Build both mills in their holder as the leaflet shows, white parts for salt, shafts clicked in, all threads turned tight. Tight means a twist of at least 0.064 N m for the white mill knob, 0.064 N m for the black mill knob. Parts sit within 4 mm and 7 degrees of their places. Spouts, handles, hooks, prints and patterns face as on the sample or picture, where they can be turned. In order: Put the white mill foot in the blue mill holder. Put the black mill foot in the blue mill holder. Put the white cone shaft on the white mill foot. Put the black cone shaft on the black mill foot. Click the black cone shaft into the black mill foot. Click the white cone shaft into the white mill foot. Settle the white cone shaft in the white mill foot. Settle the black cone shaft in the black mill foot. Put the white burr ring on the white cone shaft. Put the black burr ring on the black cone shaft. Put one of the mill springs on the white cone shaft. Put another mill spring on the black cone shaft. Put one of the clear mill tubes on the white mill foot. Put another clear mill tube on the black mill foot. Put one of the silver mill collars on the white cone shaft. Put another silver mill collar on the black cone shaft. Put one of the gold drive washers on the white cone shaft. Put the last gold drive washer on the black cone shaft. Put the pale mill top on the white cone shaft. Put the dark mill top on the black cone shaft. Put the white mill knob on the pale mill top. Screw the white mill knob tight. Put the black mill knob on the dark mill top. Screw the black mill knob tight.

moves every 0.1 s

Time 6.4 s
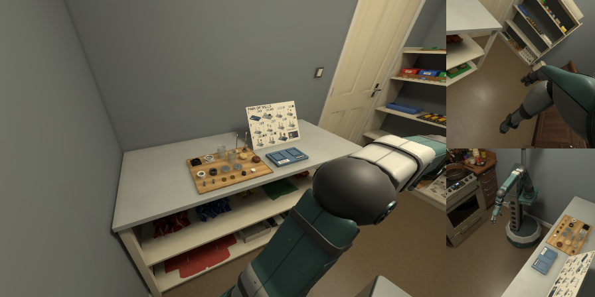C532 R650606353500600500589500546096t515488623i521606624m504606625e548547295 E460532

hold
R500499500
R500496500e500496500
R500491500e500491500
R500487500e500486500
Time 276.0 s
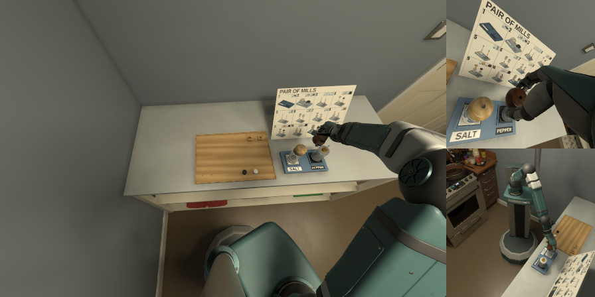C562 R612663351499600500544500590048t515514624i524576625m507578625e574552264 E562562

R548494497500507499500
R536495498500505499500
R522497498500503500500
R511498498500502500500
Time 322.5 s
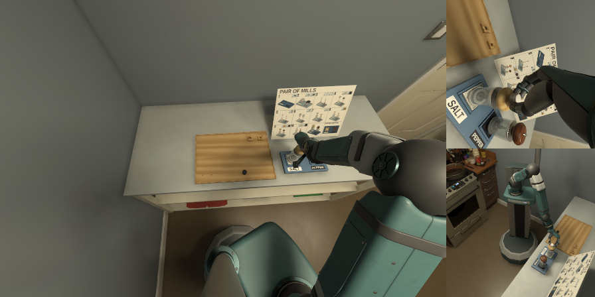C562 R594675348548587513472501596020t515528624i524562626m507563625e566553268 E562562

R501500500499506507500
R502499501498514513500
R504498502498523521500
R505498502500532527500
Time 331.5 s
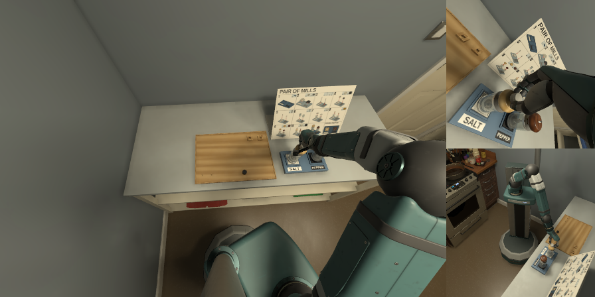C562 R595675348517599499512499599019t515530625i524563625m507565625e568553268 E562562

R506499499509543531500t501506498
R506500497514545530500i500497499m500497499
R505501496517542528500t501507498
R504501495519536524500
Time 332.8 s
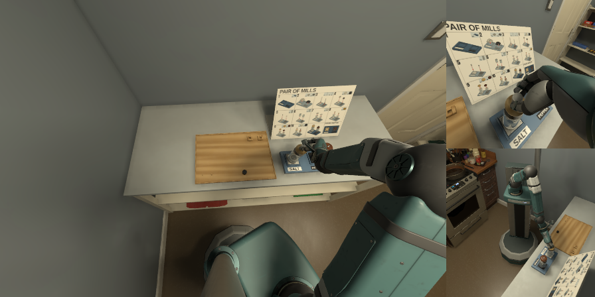C562 R596675347473588540582500557019t515530625i524564626m507565625e572554268 E562562

R499499502489487491500t500498500i500502500m500502500
R498499504484478486500t500496500i500505500m500505500
R497498505482470480500
R496498505482462476500i500503500m500502500
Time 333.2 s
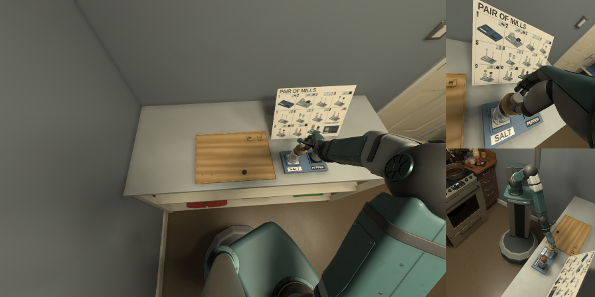C562 R595675348486598511557498582027t515526625i524568626m507569625e570553267 E562562

R495499503484457472500t500498500
R494500502488455470500
R494501500493458469500
R494501499498464471500
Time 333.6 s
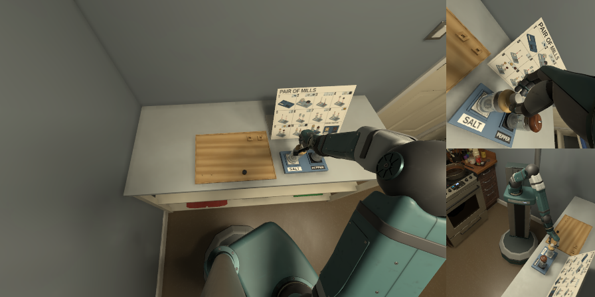C562 R595675348528596501498500600029t515525625i524569626m507568625e568553268 E562562

R495501498501472476500
R496501498502482483500
R498501499502490490500
hold
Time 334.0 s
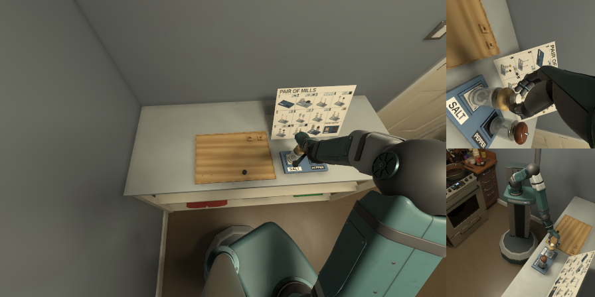C562 R594675348547588512474500597029t515525625i524569626m507568625e566553269 E562562

hold
hold
Rt500506500i500494500m500496501
hold
Rt500506500i500494500m500495500
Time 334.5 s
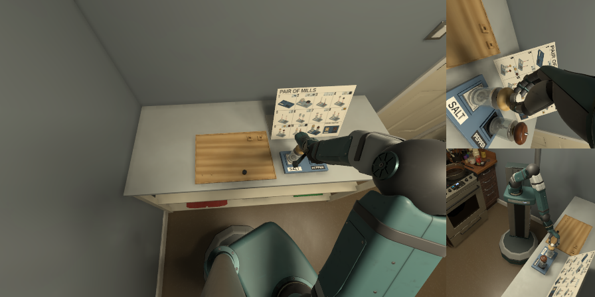C562 R594675348546588512474500597021t515528625i524564626m507565626e566553269 E562562

Rt500501500i500494500m500494500
Ri500499500m500497500
Rt501506498i499497499m500498499
Rt501509498
Rt501510498i499497499m500498499
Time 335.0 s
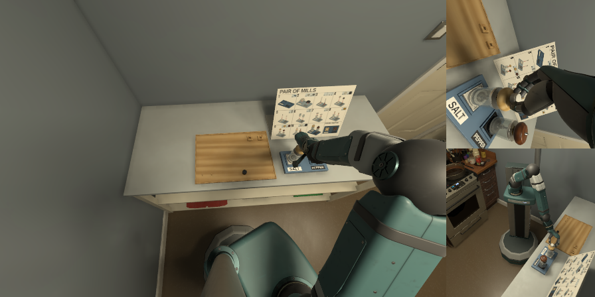C562 R594675348546588512474500597019t515529625i524563626m507564626e566553269 E562562

R500499500499502502500i499496499m500497499
R501499501498506506500t500508498
R503498501498513513500
R504498501499522520500
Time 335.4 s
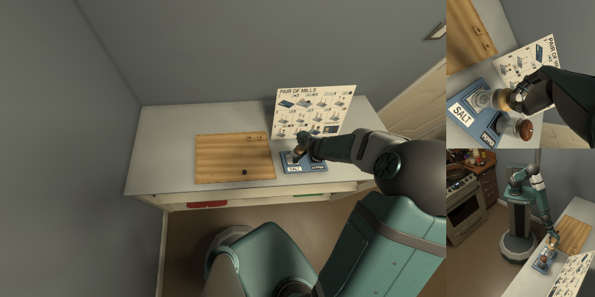C562 R594675348536593504488500599019t515529625i524563626m507564626e567553268 E562562

R505498502501531526500
R506498501504538529500
R506499499508542530500
R506499497513544530500
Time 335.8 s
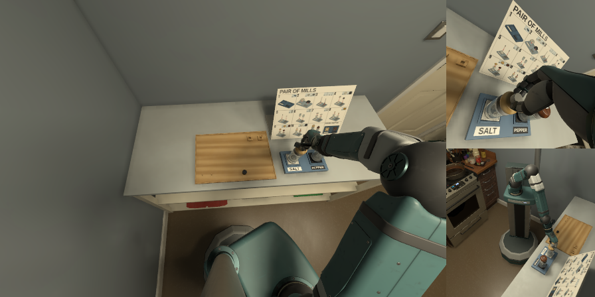C562 R595675348495600503542499591018t514530625i524562626m507564626e569553268 E562562

R505500495517541527500
R504501495519536523500
R502501495517527517500t502506499
R501501496513517511500i500497499m499497499
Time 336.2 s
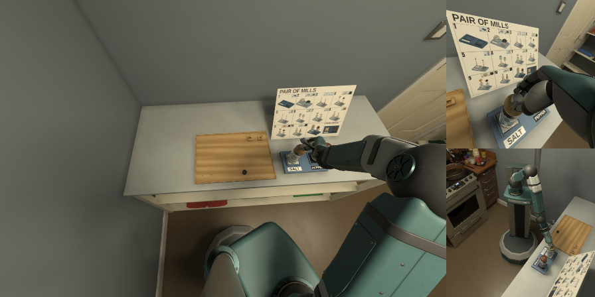C562 R595675347474590535579500561019t514530625i524563626m507564626e571554267 E562562

R501501497508509506500
R501501499504504503500t502506499
Ri499496499
R500500500500500500500
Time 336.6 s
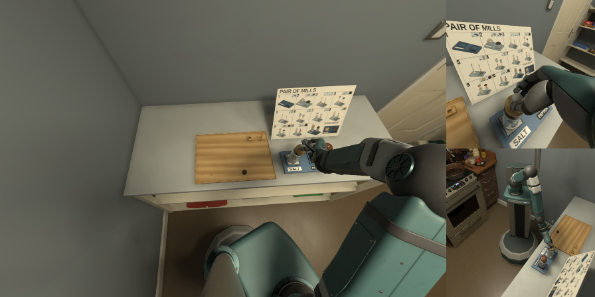C562 R596675347473587541582500557019t515530625i524563626m506563625e572554268 E562562

hold
R500499500498498499500t500503500i500498500m500499500
R500499501495494496500t499500500i501500500m500501500
R499499502490487491500t500498500i500502500m500502500
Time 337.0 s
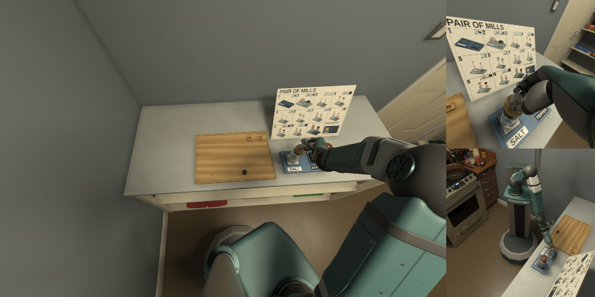C562 R596675347474590535579499562020t515529625i525563626m506564625e571554267 E562562

R498499504485479486500t500496500i500504500m500505500
R497499505482470481500t500495499i499507499m500506500
R496498505482463476500i500505499m500504500
R495499503485458473500t500499499
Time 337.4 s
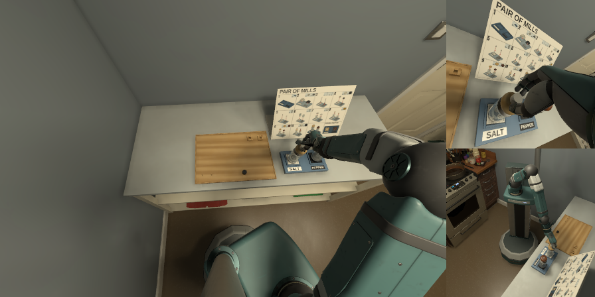C562 R595675348495600504542499591030t515524624i524569625m506569625e570553268 E562562

R494500501489457471500i499500500
R494501500493460471500i500499500
R494501499497464472500
R495501498500473477500
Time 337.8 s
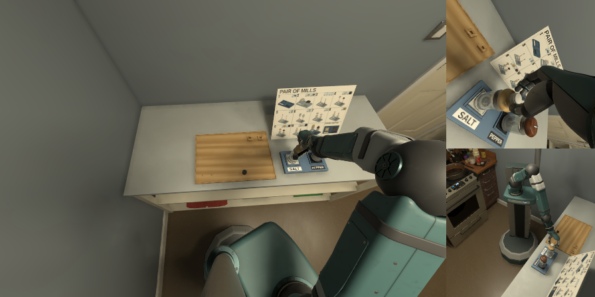C562 R595675348535594504488500599030t515525624i524569625m506569625e567553268 E562562

R497501498502482484500
R498500499502490490500
hold
R500500500
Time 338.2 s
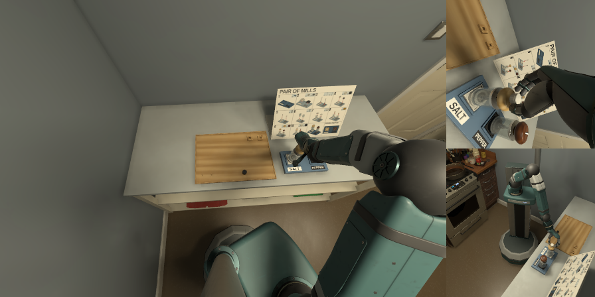C562 R594675348545588511476500597030t515525624i524569625m506569625e566553268 E562562

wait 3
Rt500504500i500495500m500495500
hold
Rm500495500
Rt500504500i499495500m500495500
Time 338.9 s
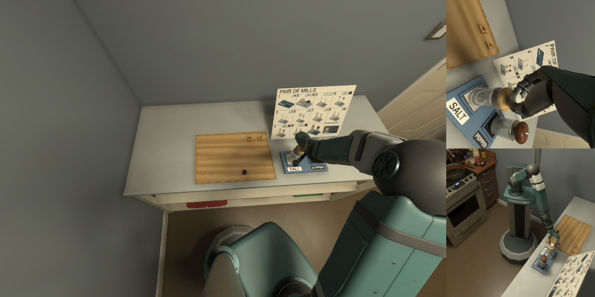C562 R594675348545589511476500597022t515528624i524564625m506565625e566553269 E562562

Rt500499500i500495500m500495500
Rm500499500
Rt501503500i500500499m500499499
Rt501508499i499500500m500498499
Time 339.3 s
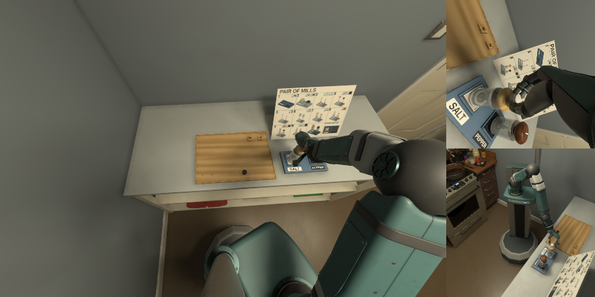C562 R594675348545589511476500597020t515527624i524562625m506563626e566553268 E562562

hold
R500500500499504504500i499498500m500496499
R501499501498509509500i500497499
R503499502498517516500
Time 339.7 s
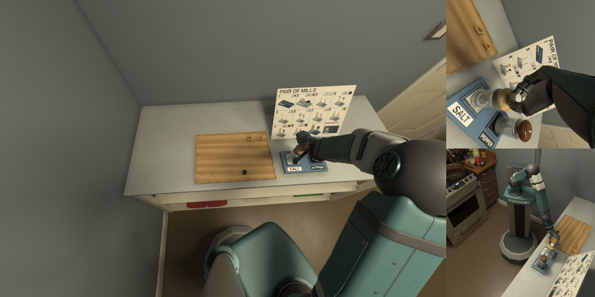C562 R594675348538592506484500599019t515529625i524562626m506563626e567553268 E562562

R504498501499526522500
R505498500503534527500
R506499500506540529500
R506500498511542529500
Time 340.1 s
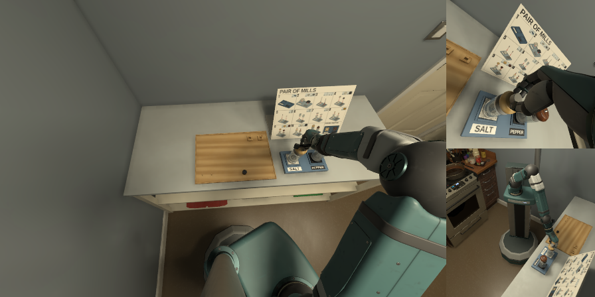C562 R595675348500600501535499594019t515529625i524562625m506563626e569553268 E562562

R505501496514542527500
R504501495517537524500
R503501495518531520500
R502501496515522514500
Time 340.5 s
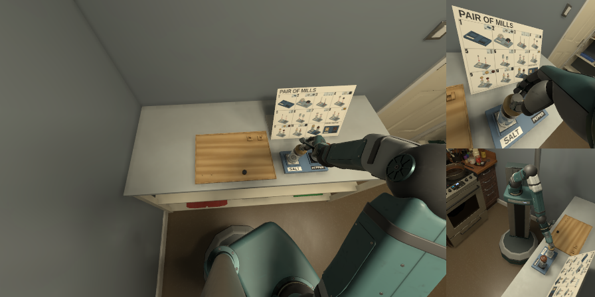C562 R595675347475592531576499565019t515529625i524562625m506563626e571553267 E562562

R501501497510513509500
R501501498505506504500
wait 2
R500500500500500500500
Rt500504499m500498499
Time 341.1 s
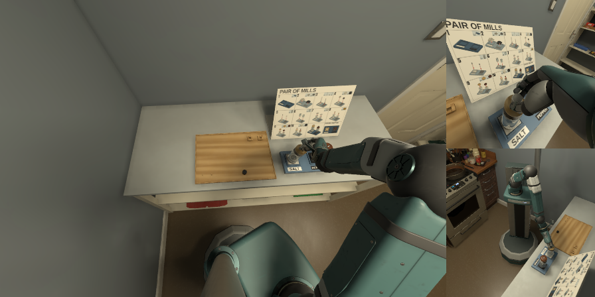C562 R596675347473588539581499558019t515529625i524562625m506563626e572554267 E562562

R499500501497496498500t500501500i500499500m500499500
R499500501492491494500t500499500i500501500m500501500
R498499503487483489500t500497500i500503500m500503500
R498499504484475484500t500495500i500505500m500506500
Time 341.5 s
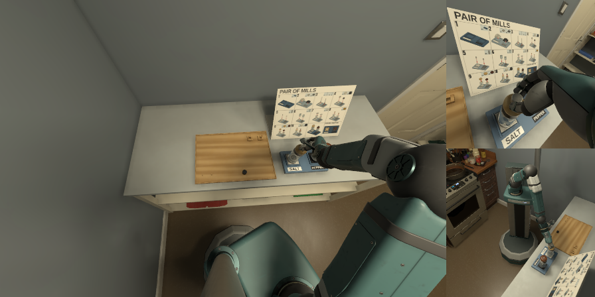C562 R595675347477594526573499568022t515527625i524564626m506564626e571553267 E562562

R497499505483466478500i500506500m500506500
R495499504484460474500t500499500m500504500
R494499503487458472500i499502500m500501500
R494500501491458471500
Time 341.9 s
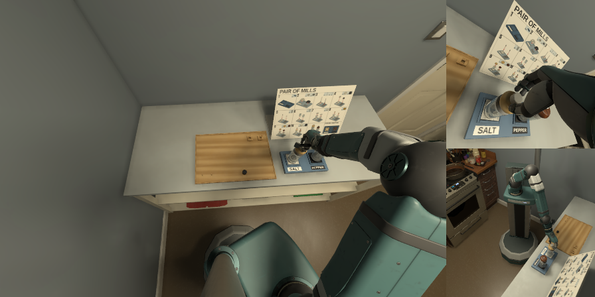C562 R595675348506600499527499596030t515524625i524569626m506569626e569554268 E562562

R494500499496463472500
R494501498500469475500
R496501498501478480500
R498501499502486487500
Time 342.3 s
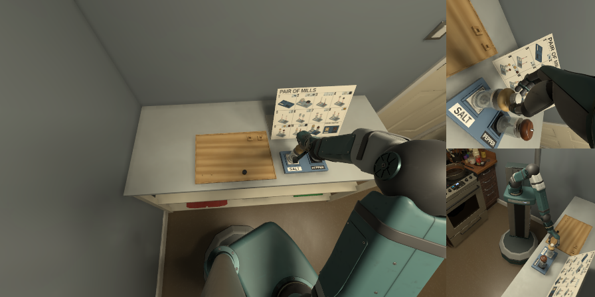C562 R594675348541591508481500598029t515525625i523569626m506569626e567553268 E562562

R499500500501494494500
R499500499500498498500
R500500500
hold
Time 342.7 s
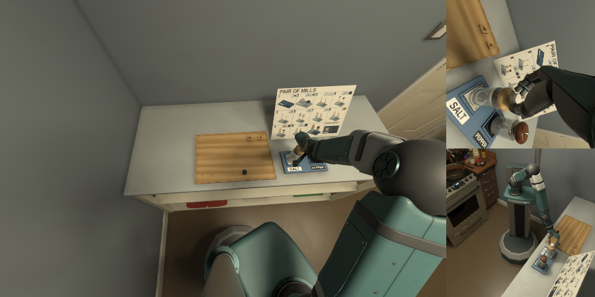C562 R594675348545588511475500597029t515525625i523569626m506569626e566553269 E562562

Rt500506500i500494500m500494500
hold
Rt500506500i500494500m500494500
Rt500501500i500494500m500494500
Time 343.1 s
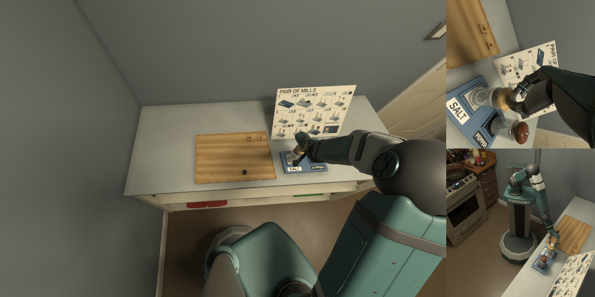C562 R594675348545589511476500597020t515528625i524564626m506564626e566553269 E562562

Rt500502499i500498499m500499499
Rt500507498i500498499m500498498
R500500500500501501500t501509498m500498498
R501499500499504504500i500498499
R501498501499509508500
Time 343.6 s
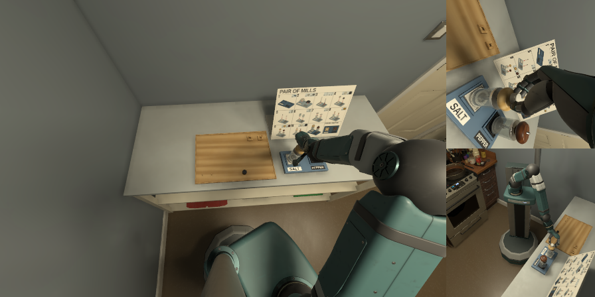C562 R594675348543590509478500598019t515529625i524563625m506564625e566553269 E562562

R503498501499517516500t500506498i499497499
R504498501499526522500
R505498501502534527500
R506498500506540529500
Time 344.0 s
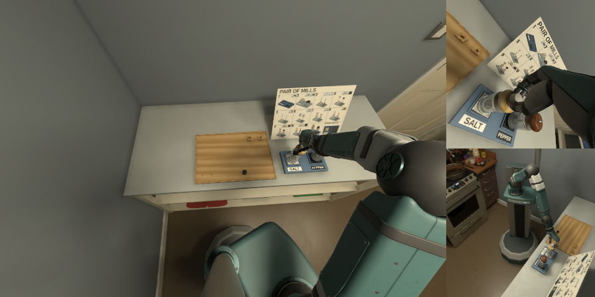C562 R595675348516599498513499599019t515529624i523563625m506563625e568553268 E562562

R506499498511542529500
R505500496515542527500
R504501495517537524500
R503501495517531520500
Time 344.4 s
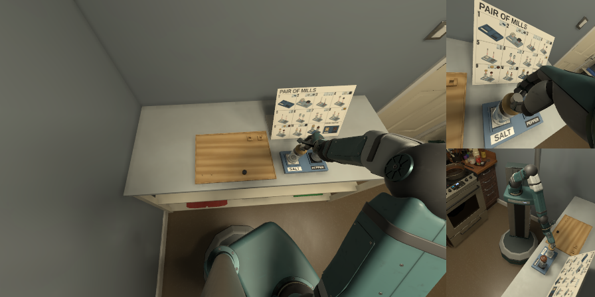C562 R595675348480596519566499575019t514529624i523563625m506563625e571553267 E562562

R502501496514522514500
R502501497511513509500t502506499
R501500498506506504500
R500500499
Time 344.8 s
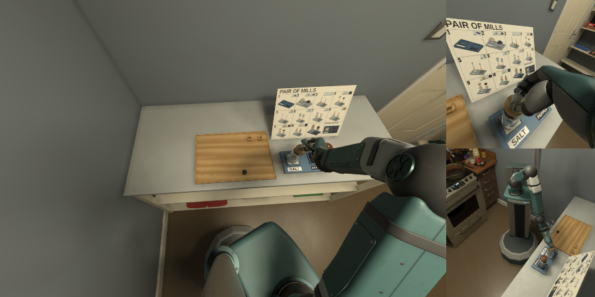C562 R596675347473588539581499558019t515529624i524563625m506563625e572554267 E562562

hold
hold
R500500500496496498500t501505499m500498500
R500500501492491494500t500502500i500499500m500499500
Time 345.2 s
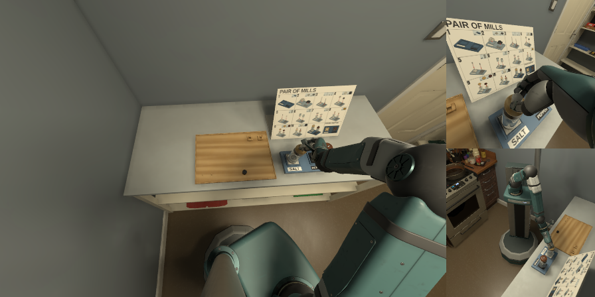C562 R596675347473589537580500560019t515529624i524563625m506563625e571554267 E562562

R499499503488483489500t500499500i500501500m500501500
R498499504484475484500t499497500i500503500m500504500
R496499505483467479500t499496500i500504500m500505500
R495499504484461475500
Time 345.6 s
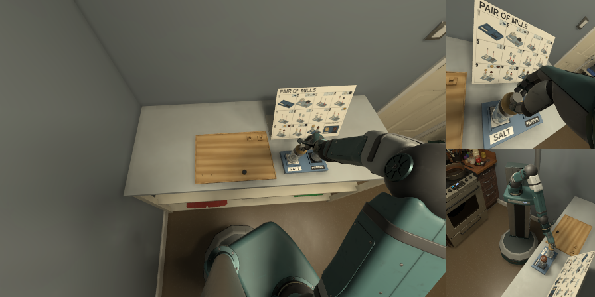C562 R595675348487599510555499583024t515527625i524566625m506566625e570554267 E562562

R494499503487458472500i500503500
R494500501491459471500m500501500
R494500500496463472500
R495501498499469475500
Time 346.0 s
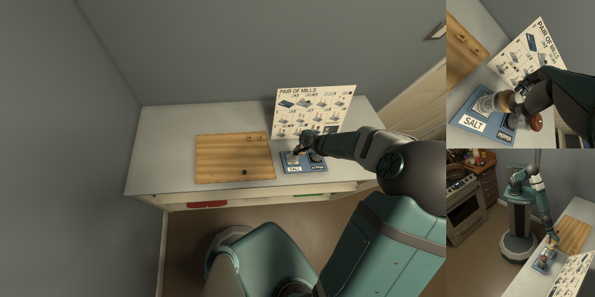C562 R595675348526597501500499600029t515525625i524569625m506568625e568553268 E562562

R496501498501478481500
R497501499501487488500
R499500500501494494500
hold
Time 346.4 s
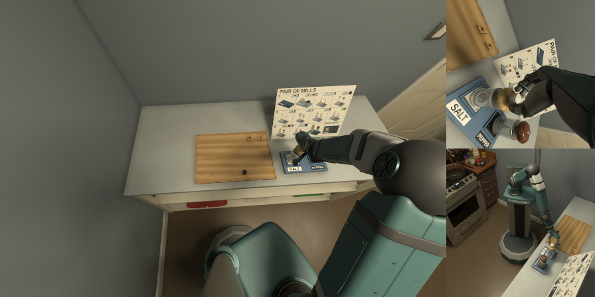C562 R594675348544589510477500597029t515525625i524569625m506568625e566553268 E562562

hold
Rt500506500i500495500m500495500
hold
Rt500506500i500495500
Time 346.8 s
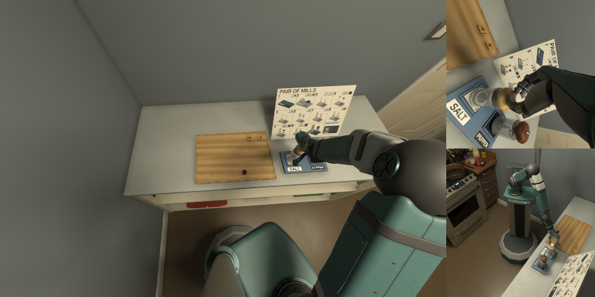C562 R594675348544589510477500597022t515528625i524565625m506565625e566553269 E562562

Rt500500499i500495500m500495500
Ri500495500m500500499
Rt500504499i500499500m500499500
Rt501509498i500499499m500499499
R500500499t501508499i500500499
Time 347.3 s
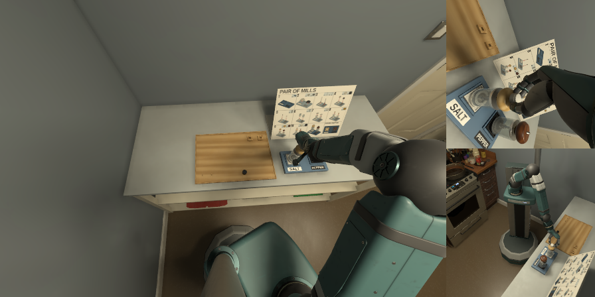C562 R594675348544589510477500597020t515528624i524563626m506564625e566553268 E562562

hold
R501499501499504504500t500505499m500497499
R502499501499509509500
R503499501499517515500
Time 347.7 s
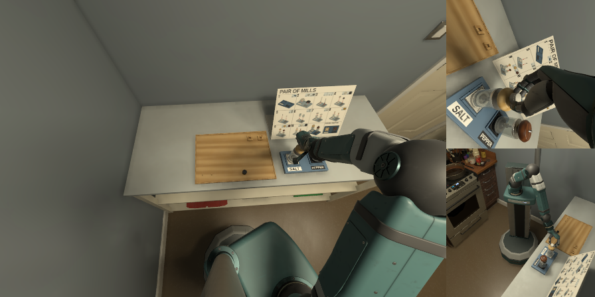C562 R594675348539592506483500599020t515529624i524563625m507564625e567553268 E562562

R504498502500525521500
R505498501502533526500
R506499500506539528500
R506500498510541528500
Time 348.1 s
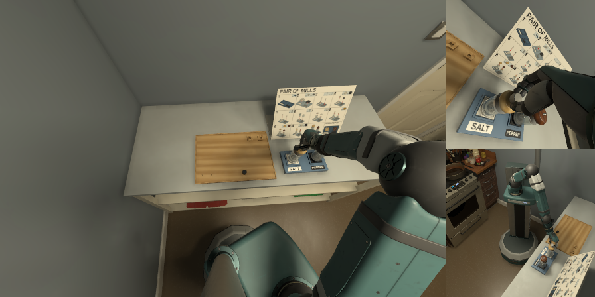C562 R595675348505600499528499596019t515529624i524563625m507564625e569553268 E562562

R505500497514540526500t501506499i499498500
R504501496516536523500t502506499
R503502495517530519500
R502501496514522514500i499497499
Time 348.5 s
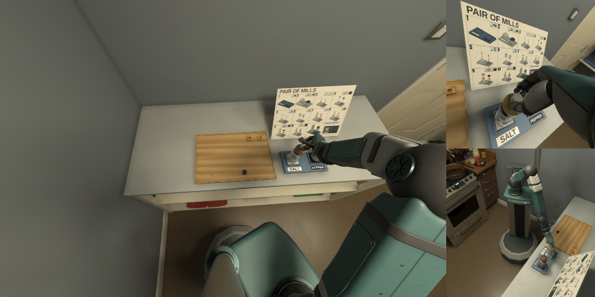C562 R595675348477594526573499569019t515530624i524563626m507564625e571553267 E562562

R501501497510513509500
R501501499505506504500
hold
hold
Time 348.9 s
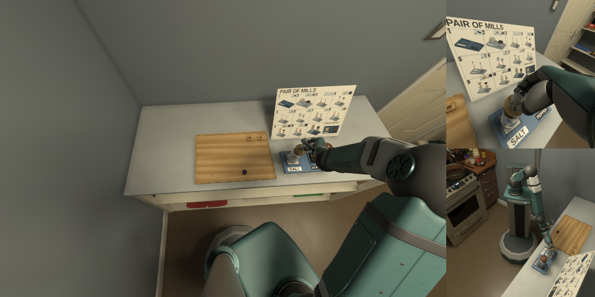C562 R596675347473589537581500559019t515530625i523563626m507564625e571554267 E562562

R500500500497496497500t501504499i500498499
R499500501493491494500t500501500i500499500m500499500
R498499503488484490500t500499500i500501500m500501500
R498499504485476485500t499497500i500503500m500504500
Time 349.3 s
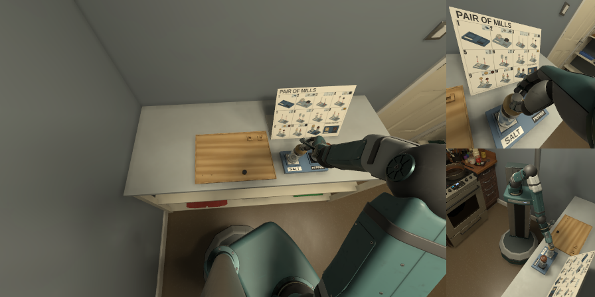C562 R595675348477594525572499569020t516529625i524564626m507564625e571553267 E562562

R497499504484468479500t499496500i500505500m500505500
R495499504484462476500
R494499503487460473500
R494500501492460472500
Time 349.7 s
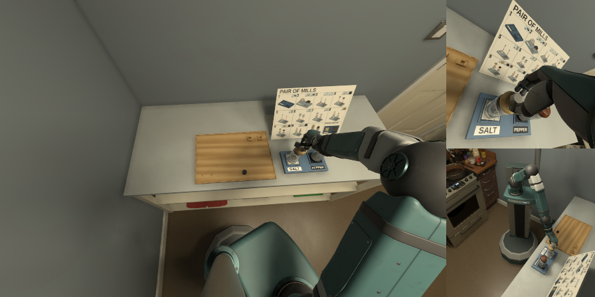C562 R595675348505600499528500596029t515525625i524569626m507569625e569554268 E562562

R495501500496464473500
R495501499499470476500
R496501498500479482500
R497500499501487488500
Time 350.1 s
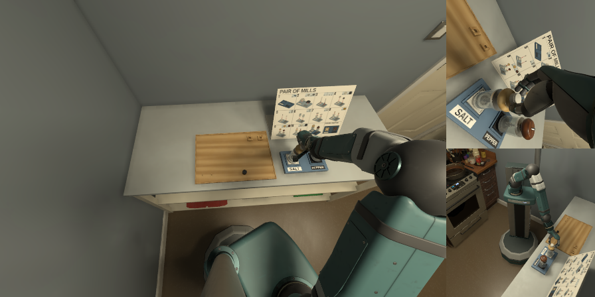C562 R594675348538592506484500599029t515525625i524569626m507569625e567553268 E562562

R499500499501494494500
hold
R500500500500500500500
hold
Rt500508500i500494500m500496501
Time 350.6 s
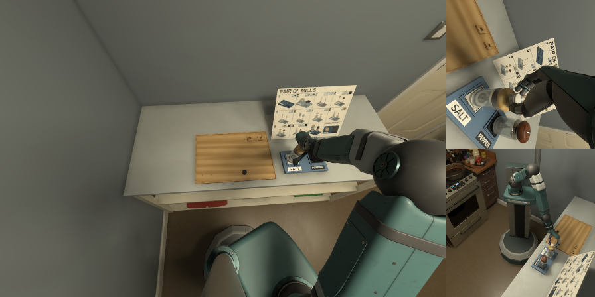C562 R594675348542590509479500598029t515525625i524569626m507569625e566553268 E562562

hold
Ri500494500m500495500
Rt500500499i500493499m500494499
Rt501504499i500498499m500498499
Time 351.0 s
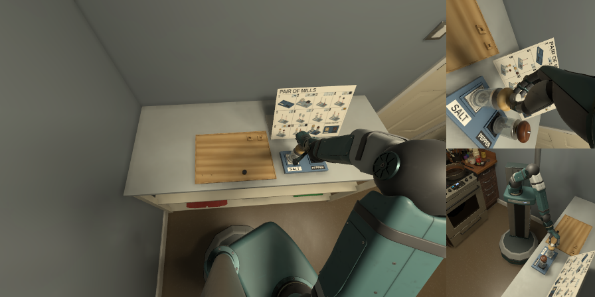C562 R594675348542590509479500598020t515528625i524562626m507564626e566553268 E562562

Rt501509498i499497499m500497499
Rt501510498i499499499
R501500500499504504500
R502499501499509508500
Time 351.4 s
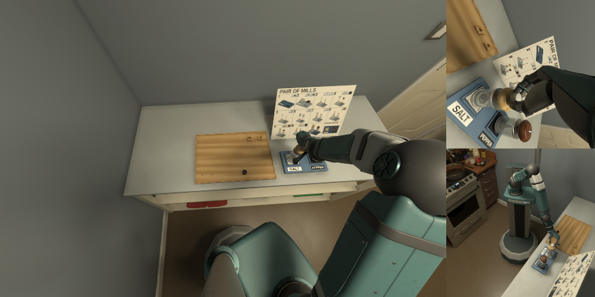C562 R594675348539592507483500598019t515530625i524563625m507565626e567553269 E562562

R503499501499516515500
R504498501500524520500
R505499501503532525500
R506499500506538527500
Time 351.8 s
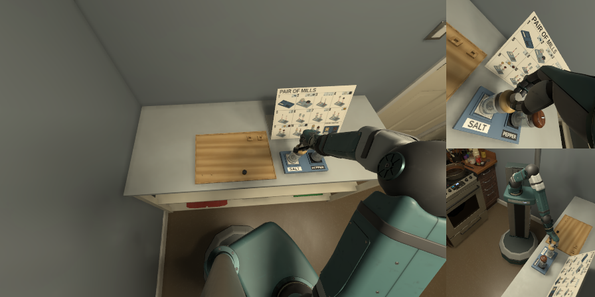C562 R595675348510599499521499598018t515530625i524563625m507565626e568553268 E562562

R505499498510540527500
R505500497513539526500
R504501496516535523500
R503501496516529519500
